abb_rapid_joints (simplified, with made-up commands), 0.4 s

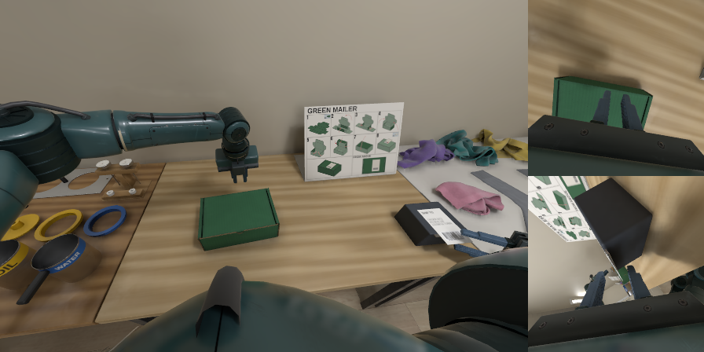R joints -11 40 68 55 98 -115 -172, 242 -589 81, 70 67 -25, -35 2 -94, 40. L joints 97 9 -104 80 87 -74 -108, 524 -10 147, 21 0 -98, 0 -100 0, 20. Torso joints 402. Base. Head -10 43. Camera 111 -15 536, 72 -13 -68, -18 -98 0
T_ROB_R: MoveAbsJ [-11.4,39.7,68.3,55.3,98.5,-115.0,-172.3], v10, fine, tool0;
T_ROB_R: g_MoveTo 40.0;
T_ROB_L: MoveAbsJ [96.6,8.9,-104.2,79.7,87.3,-74.4,-108.2], v10, fine, tool0;
T_ROB_L: g_MoveTo 19.9;
Set_torso [402.3];
Set_base [0.0,0.0,0.0];
Set_head [-10.1,43.0];

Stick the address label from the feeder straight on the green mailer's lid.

T_ROB_R: g_MoveTo 0.0;
Set_head [-9.9,42.9];
